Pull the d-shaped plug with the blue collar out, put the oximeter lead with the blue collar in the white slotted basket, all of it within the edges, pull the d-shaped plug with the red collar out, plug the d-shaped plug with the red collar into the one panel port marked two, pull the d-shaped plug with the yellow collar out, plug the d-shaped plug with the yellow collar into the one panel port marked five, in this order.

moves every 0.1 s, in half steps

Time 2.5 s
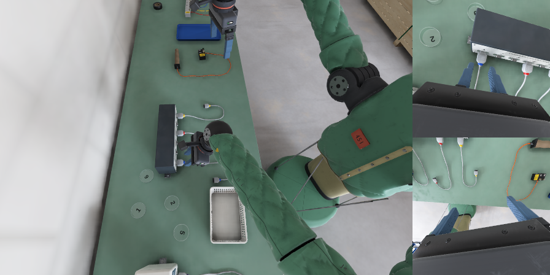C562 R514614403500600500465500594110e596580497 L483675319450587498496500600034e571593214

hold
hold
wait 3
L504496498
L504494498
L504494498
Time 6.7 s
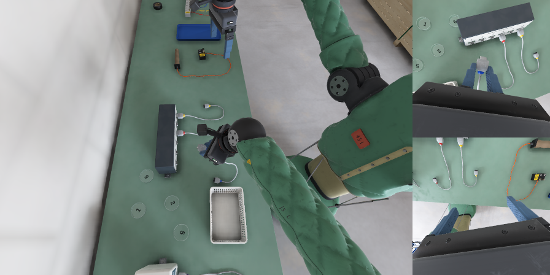C562 R514613403500600500465500594110e596580497 L501645317456586524548501588024e586584194

L524404498500538500500e514504479
L520404498500538498500e507506487
L516400498502538498500e505506490
L516400500502538500500e498506498
L514400501500538500500e491508505
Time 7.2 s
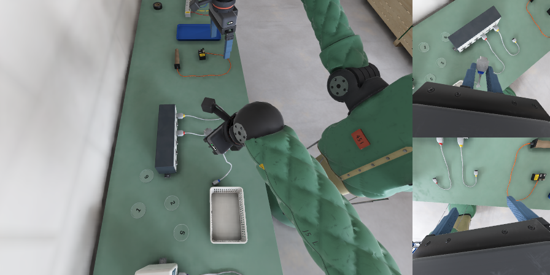C562 R514614403500600500465500594110e596580497 L506619317467586538575500566024e591583189

L512406497500538500500e489508509
L513414491500538500500e489510507
L516424479500538500500
L519436468500538500500
L518450456500538500500
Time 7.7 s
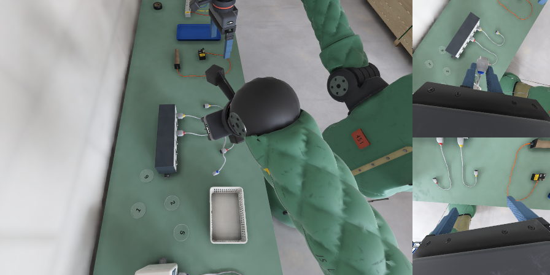C562 R514614403500600500465500594110e596580497 L509598314482587546593500537024e590585189

L519464450500536500500
L519478446500532500500e502528482
L519488446500528500500e504524482
L517494451500524500500e504526482
L514500457500518500500
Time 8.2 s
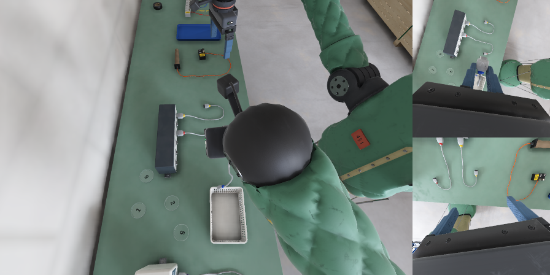C562 R514613403500600500465500594110e596580497 L513593300495586550600500509024e592591183

L511502465500514500500
L508500475500510500500
L508500483500506500500
L505498488500504500500
hold
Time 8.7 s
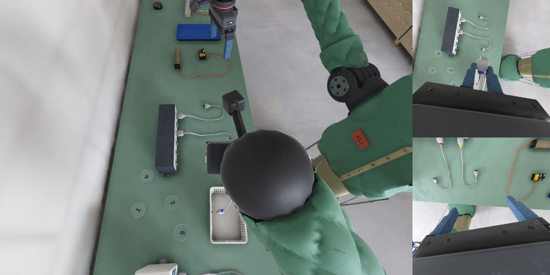C562 R514614403500600500465500594110e596580497 L515594294500586550600500501024e593595180

hold
L504498498
hold
hold
hold
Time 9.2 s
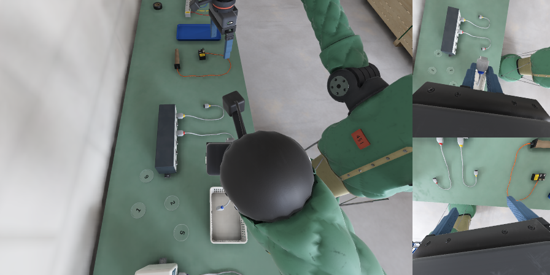C562 R514614403500600500465500594110e596580497 L515594294500586550600500500024e593595180

hold
hold
hold
hold
hold
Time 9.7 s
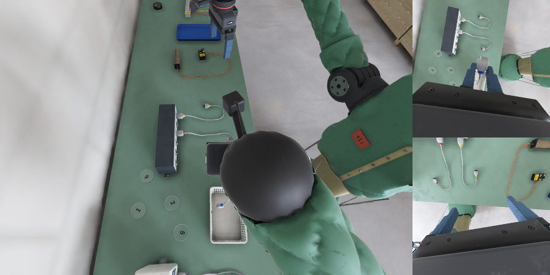C562 R514614403500600500465500594110e596580497 L515594294500586550600500500024e593595180

hold
hold
hold
hold
hold
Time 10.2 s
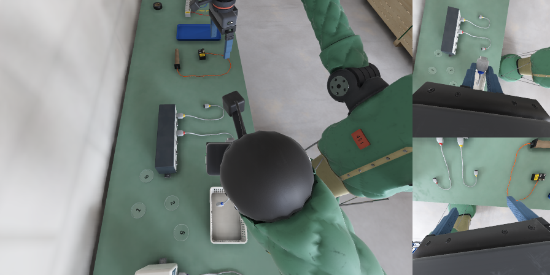C562 R514614403500600500465500594110e596580497 L515594294500586550600500500024e593595180

hold
hold
hold
hold
hold
